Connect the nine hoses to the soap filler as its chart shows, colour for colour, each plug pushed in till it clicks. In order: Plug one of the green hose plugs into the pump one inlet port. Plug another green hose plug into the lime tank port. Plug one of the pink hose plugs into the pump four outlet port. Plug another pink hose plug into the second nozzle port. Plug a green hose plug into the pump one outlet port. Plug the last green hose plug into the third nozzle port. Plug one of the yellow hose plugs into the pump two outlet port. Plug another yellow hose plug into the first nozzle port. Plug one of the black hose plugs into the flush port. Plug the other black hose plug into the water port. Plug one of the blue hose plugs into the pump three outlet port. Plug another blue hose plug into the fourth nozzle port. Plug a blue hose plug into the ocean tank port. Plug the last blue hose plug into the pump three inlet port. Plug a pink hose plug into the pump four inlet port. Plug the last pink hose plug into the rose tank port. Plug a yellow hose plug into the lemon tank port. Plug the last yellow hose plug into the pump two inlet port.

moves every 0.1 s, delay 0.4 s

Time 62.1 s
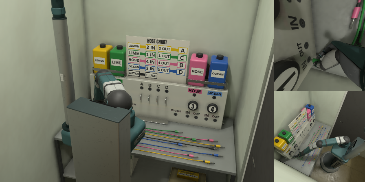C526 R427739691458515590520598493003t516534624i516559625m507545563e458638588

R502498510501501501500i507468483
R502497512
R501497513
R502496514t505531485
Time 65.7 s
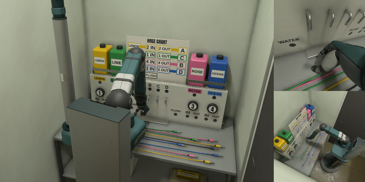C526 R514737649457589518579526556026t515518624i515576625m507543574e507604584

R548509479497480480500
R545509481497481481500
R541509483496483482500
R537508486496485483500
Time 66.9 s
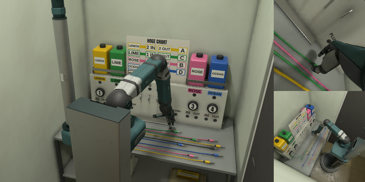C526 R567745628525597494527499596026t515518624i515576625m507543574e531612575

R500500500500500500500
R500501500t500505500i500495500
R500507500
R501514500500501501500i501495500
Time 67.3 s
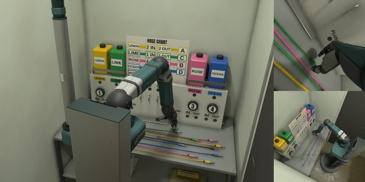C526 R570747626530595493523500597026t515518624i515576625m507543574e533614575

R501516500t500504500i501495500
R501513501t500504500i500495500
R500508500501501500500t500504500i500495500
R500505500t500504500i500495500
Rt500504500i500495500
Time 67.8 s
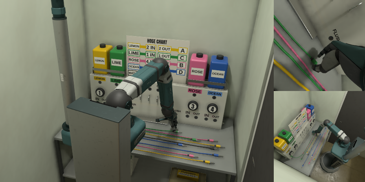C526 R570751626529595492524501597019t515523624i515571625m507543574e533618575

Rt500505500i500494500
Rt500505500i500494500
Rt501506500i501494500
R499503499t501505500i501493500
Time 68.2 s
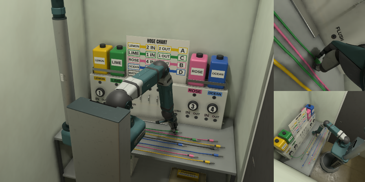C526 R571753627529595493525500597014t515526625i515566626m507543574e533620576

R499504499499499500500t500505500i501492500
R499504501498495496500t500501500i501491499
R498504503497490492500t500504499i501493498
R498505504497487490500t501509497i502491496m500500498
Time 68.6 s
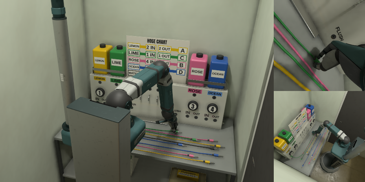C526 R571753627529595493525499597006t515531625i515562626m507543574e533620576

R498505505497487489500t502515495i502489495m500500497
R498504506498488489500t502514496i502491496m500500497
R498504507499489489500t502513496m500500497
R498504508500489489500m500500497
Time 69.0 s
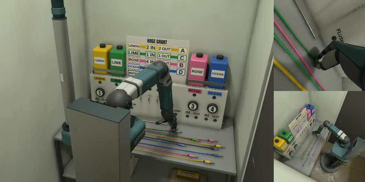C526 R571753628537593495516499599005t515531625i516557626m507543574e532621576

R498504507500490489500
R498504504500494493500m500500497
hold
Ri501492498m500500497
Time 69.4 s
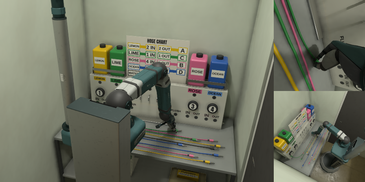C526 R571753631552586501499500600004t515531625i516556625m507543570e531623578

hold
R499501501499499500500t503518495i501490497m500500497
R496494501498498499500t504526491i503482493m500501498
R492485502497496499500t505529488i504477489
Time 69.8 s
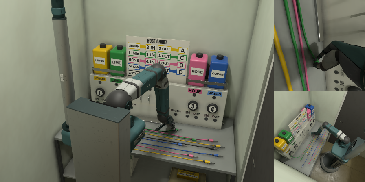C526 R571753632558581505492500600004t515531625i516556625m507543567e531625578

R484475504496494499500t504524490i504478490m500501498
R476469506495492499500t503516494i502485494
R468464508494490499500t502512496i500487495
R463461509493489499500t503514496i501484494
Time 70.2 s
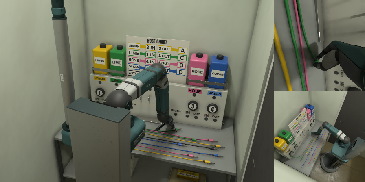C526 R570752632559581505490501600003t515533624i516558626m507544564e530622578

R460461510493488499500t503517494i503482493
R458461511493487499500t503520493i504480492
R457462512493486498500t502523492i504477491
R457462512494486498500t502525490i504475489
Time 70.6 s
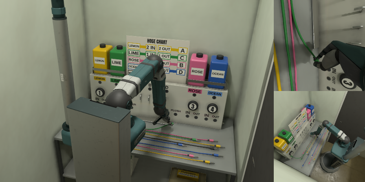C526 R559739635560580506478509597003t516534624i516559626m507545563e522606579

R456463513495486498500t502525490i502473488
R456463514496486498500t504525490i502473487
R455464514496486497500
R455464514496486497500
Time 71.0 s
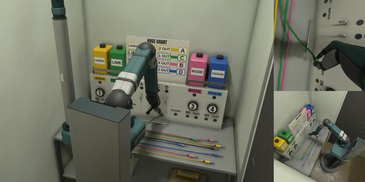C526 R542723639561579510461518590002t516534624i519559626m507545563e510591577

R455465514495486498500
R454466514495486498500
R453467514494486498500
R452469515493486498500
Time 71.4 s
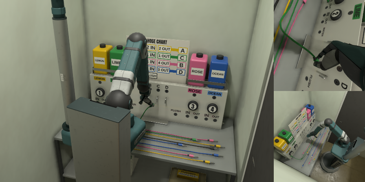C526 R524708644561577518445525579002t515534624i517558626m507545563e499579573

R450475517492486498500
R448482520492486498500
R448492522493486498500
R451500523495487498500
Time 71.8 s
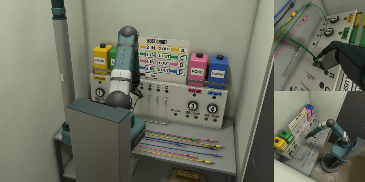C526 R506694650560577524431533565003t516534624i517558626m507545563e489571567

R456506523496488498500
R461509522496490498500
R467510520497491498500
R471510519498492498500
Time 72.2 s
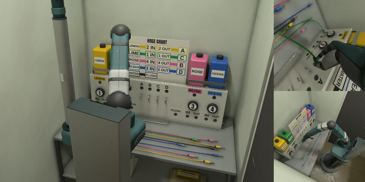C526 R485688658557577528421541546003t516534624i517558626m507545563e481573570

R476509517498493498500
R481508515498494499500
R486506513498496499500
R491504512498497499500
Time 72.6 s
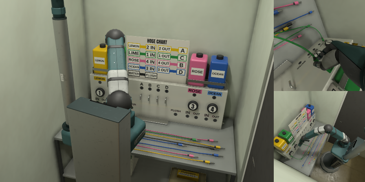C526 R471691666555577532417546532003t516534624i517558626m507545563e474582576

R496502507499498499500t504523491i503477490
Rt505525490i504476489
Rt504523491i502477490
Rt503516495i500484494
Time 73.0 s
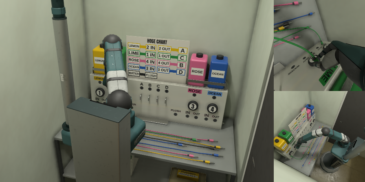C526 R463694672554577533416549524003t516534624i517558626m507545563e471589580

Rt502512496i500488496
Rt503513496i499487495
Rt503513496i501488496
hold
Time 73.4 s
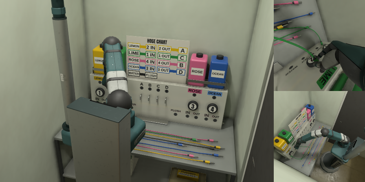C526 R463694674554577534416549523003t516534624i519558626m507545563e471589580

hold
R501500505499499499500
R502500509
R503501510499499499500
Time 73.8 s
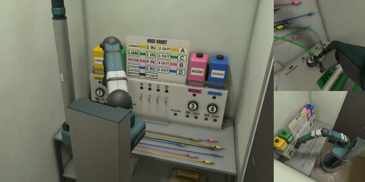C526 R463695674554577534416549523003t517533624i516559626m507545563e471589580

R502500508t501515495i502485495
R501500505t500514495i502486495
R501500504t500513496i502487496
R501498505
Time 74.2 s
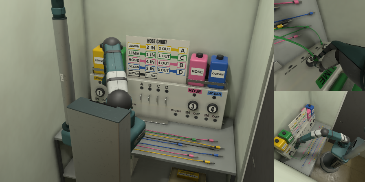C526 R463695676555577534416550521003t518533624i516559626m507545563e471592582

R500496506
R500497503t502515495i503484494
R500498501t501513496i502486495
Rt501512496i502487495
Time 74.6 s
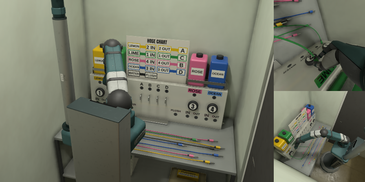C526 R464695678555577534416551521003t517534624i516559626m507545563e471594583

hold
hold
R501500500t502515495i503485495
R501500501t502520493i503481493
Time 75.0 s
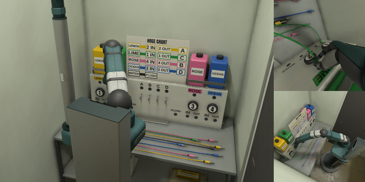C526 R463694679555576534416551521003t516534624i516559626m507545563e471594583

R501500502t502521492i503480492
R502500504500501500500
R503499505
R503499506t502522492i504477491
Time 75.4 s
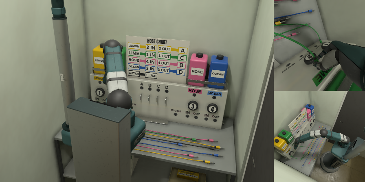C526 R464694680555576534416551521003t516533624i516559626m507545563e472595583

R503499507t502526489i505473488
R503499508t503530487i506469485
R503499508t503534483i505466481
R503499507501501500500t504537481i507463478
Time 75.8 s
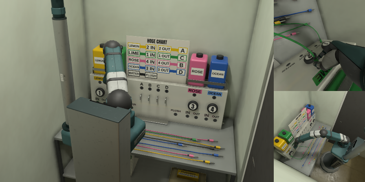C526 R464694681555577533417551521003t516534624i516559626m507545563e472596584

R504499508t504540478i508460475
R505499509i509460475
R506499510
R507499511501501500500
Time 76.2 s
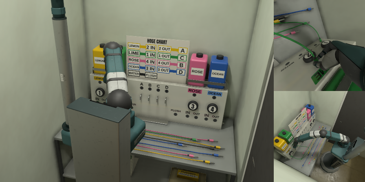C526 R464694682555577533417551521002t517535624i516558626m507545563e472598585

R507499511i508459474
R506498508
R505499507
R505500508
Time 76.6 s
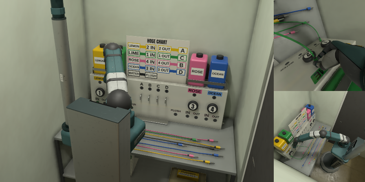C526 R465694684555577533417551522001t518535624i516558626m507545563e472600586

hold
hold
R503500502t502531486i506467483
R502500498501500500500t500511497i501488496
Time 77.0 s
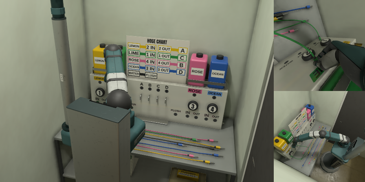C526 R465694686556577532417551522001t518535624i517558626m507545563e472602586

R501499498t500499500i500501500
R501497498t501497500i501503500
R498491495501501501500t501495500i500504500
R496483491502502502500t500484500i500515498m500499505
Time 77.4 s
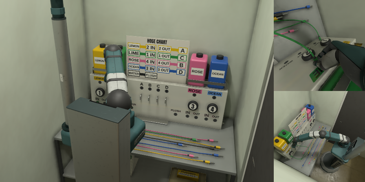C526 R465694685556577532417551522002t517535624i516558626m507545563e472600586

R500474486503504502500t498485500i499517498m500499506
R508471480504506503500t498489500i499512499m500500506
R523474474505508503500t498496500i499503500m499500506
R538480470505510503500i500498500m499500506
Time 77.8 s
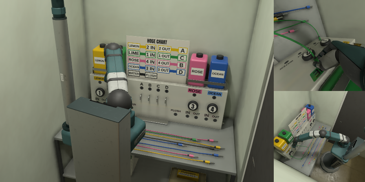C526 R465692684555577533417550524008t518531624i516564627m507545563e472596584

R550491468506512502500
R554501468506512502500m500500502
R556510469506513502500i500499500
R556515470505513501500
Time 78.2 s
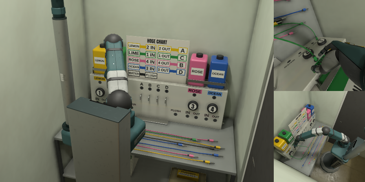C526 R470681675555577533417545534028t516518624i515577625m506544571e477580575

R557520471505513501500
R556521472506513501500
R556524472506514501500
R556525473506514501500
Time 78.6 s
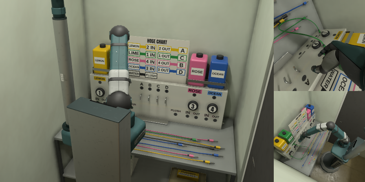C526 R492682663558576530424538552027t515518624i516576625m506544574e485571568

R555526473505513500500
R555526473505513500500
R555526473506514500500
R555526474506514499500
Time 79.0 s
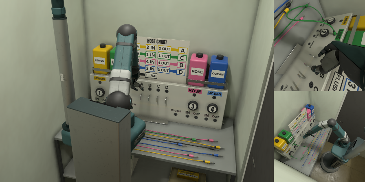C526 R514691651562575524435532569027t515518624i516575625m506544574e495572567

R555526474505513499500
R556526474505514499500
R556525474505514500500
R556525474504514500500
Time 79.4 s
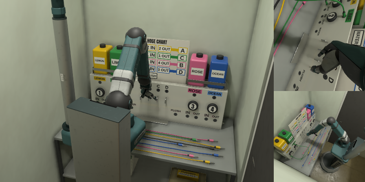C526 R536702641565573518449525582027t515518624i516575625m506544574e507578569

R556524475504514500500
R556524475504514500500
R557524475504514500500
R556524475504514500500
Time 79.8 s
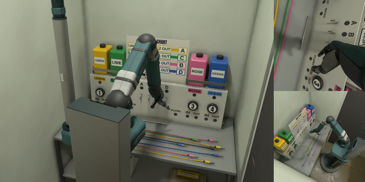C526 R559712631568572509467519592027t515518624i516575625m506544574e520586570

R554524475504513500500
R552523476504513500500
R548522478504512500500
R545521480503510500500
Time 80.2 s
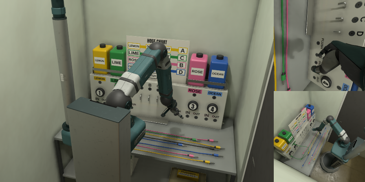C526 R581722621569573500486514598027t515518624i516575625m506544574e534597567

R540521482503509500500
R536519484503509500500
R532518486503508500500
R528517488503507500500
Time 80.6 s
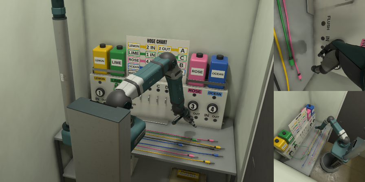C526 R602732612567573492503508600027t515518624i516575625m506544574e544609563

R523516490503506500500
R519515492503505501500
R514514494502504501500
R511512496502503501500
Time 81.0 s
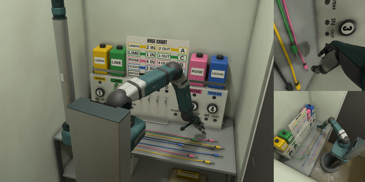C526 R616740606566574487515504599027t515518624i516575625m506544574e550619559

R506507498502502500500
hold
hold
R499507500500499499500t500505500i500496500
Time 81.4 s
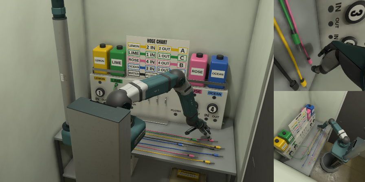C526 R624746603564576485522501598027t515518624i516575625m506544574e553627557

R499514500
R499516500499499499500
R499512500499499498500t500504500i500496500
R498508500
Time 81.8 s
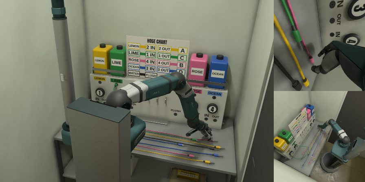C526 R625747602564576485523500597027t515518624i516575625m506544574e553629557

R499505500t500504500i500496500
R500502500500500500500t500504500i500496500
Rt500504500
Rt500504500i499496500
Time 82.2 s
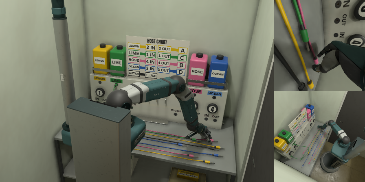C526 R624753602565574485522500598019t515523624i516571625m506544574e553634557

Rt500504500i499496500
Rt500504500i500495500
R500501500t501504500i501495500
Rt501505500i501494500
